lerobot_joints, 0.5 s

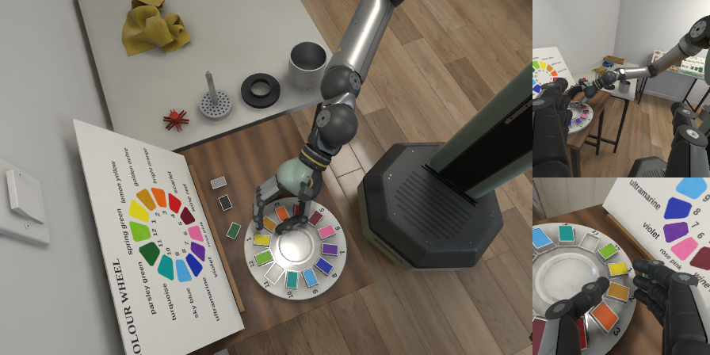R joints 7 41 -20 102 -16 -40 113, 654 -302 54, 81 7 -59, 36 -85 39, 30, tips 0 -24 145, 23 23 147, 0 23 147, -23 23 147. L joints 61 52 -60 92 -48 59 141, 515 87 327, -24 -97 -7, -97 23 10, 126, tips 0 76 145, 23 -74 147, 0 -74 147, -23 -74 147. Torso joints 760. Camera 788 -184 748, -27 -26 -93, -69 72 0
{"right_j1.pos": 7.1, "right_j2.pos": 40.6, "right_j3.pos": -20.0, "right_j4.pos": 102.2, "right_j5.pos": -16.1, "right_j6.pos": -40.1, "right_j7.pos": 113.0, "right_grip.pos": 24, "right_thumb_x.pos": 0.0, "right_thumb_y.pos": -24.5, "right_thumb_z.pos": 144.7, "right_index_x.pos": 23.0, "right_index_y.pos": 23.0, "right_index_z.pos": 146.5, "right_middle_x.pos": 0.0, "right_middle_y.pos": 23.0, "right_middle_z.pos": 146.5, "right_ring_x.pos": -23.0, "right_ring_y.pos": 23.5, "right_ring_z.pos": 147.2, "left_j1.pos": 60.5, "left_j2.pos": 52.4, "left_j3.pos": -60.3, "left_j4.pos": 92.4, "left_j5.pos": -47.7, "left_j6.pos": 59.1, "left_j7.pos": 141.5, "left_grip.pos": 100, "left_thumb_x.pos": 0.0, "left_thumb_y.pos": 75.8, "left_thumb_z.pos": 144.9, "left_index_x.pos": 23.0, "left_index_y.pos": -74.1, "left_index_z.pos": 146.5, "left_middle_x.pos": 0.0, "left_middle_y.pos": -74.1, "left_middle_z.pos": 146.5, "left_ring_x.pos": -23.0, "left_ring_y.pos": -74.1, "left_ring_z.pos": 146.5, "t1.pos": 760.2}

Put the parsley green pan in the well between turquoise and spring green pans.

{"right_j1.pos": 13.0, "right_j2.pos": 36.7, "right_j3.pos": -24.0, "right_j4.pos": 104.2, "right_j5.pos": -7.2, "right_j6.pos": -59.2, "right_j7.pos": 114.9, "right_grip.pos": 24, "right_thumb_x.pos": 0.0, "right_thumb_y.pos": -24.7, "right_thumb_z.pos": 144.6, "right_index_x.pos": 23.0, "right_index_y.pos": 23.5, "right_index_z.pos": 146.5, "right_middle_x.pos": 0.0, "right_middle_y.pos": 23.5, "right_middle_z.pos": 146.5, "right_ring_x.pos": -23.0, "right_ring_y.pos": 23.2, "right_ring_z.pos": 147.2, "left_j1.pos": 60.6, "left_j2.pos": 52.4, "left_j3.pos": -60.2, "left_j4.pos": 92.5, "left_j5.pos": -47.7, "left_j6.pos": 59.1, "left_j7.pos": 141.6, "left_grip.pos": 100, "left_thumb_x.pos": 0.0, "left_thumb_y.pos": 75.8, "left_thumb_z.pos": 144.9, "left_index_x.pos": 23.0, "left_index_y.pos": -74.1, "left_index_z.pos": 146.5, "left_middle_x.pos": 0.0, "left_middle_y.pos": -74.1, "left_middle_z.pos": 146.5, "left_ring_x.pos": -23.0, "left_ring_y.pos": -74.1, "left_ring_z.pos": 146.5, "t1.pos": 759.2}
